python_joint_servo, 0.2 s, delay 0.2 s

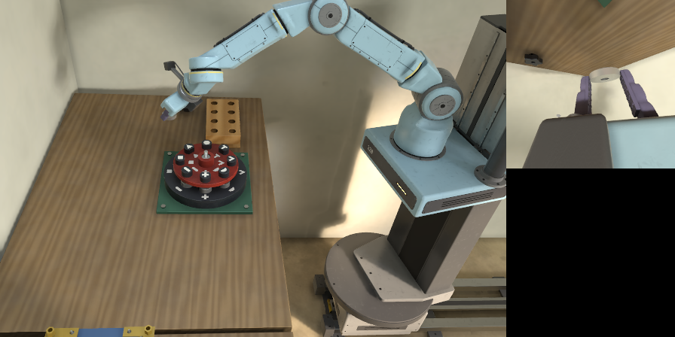R joints 19 54 14 71 -65 44 -119, 753 -215 144, 37 -42 -83, 75 66 0, 39. Torso joints 579. Camera 926 880 880, -28 -71 -65, -95 30 7
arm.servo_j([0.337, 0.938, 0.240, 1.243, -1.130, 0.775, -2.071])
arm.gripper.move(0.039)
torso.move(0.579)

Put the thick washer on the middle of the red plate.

arm.servo_j([0.144, 0.786, 0.157, 1.543, -1.199, 0.731, -1.749])
arm.gripper.move(0.030)
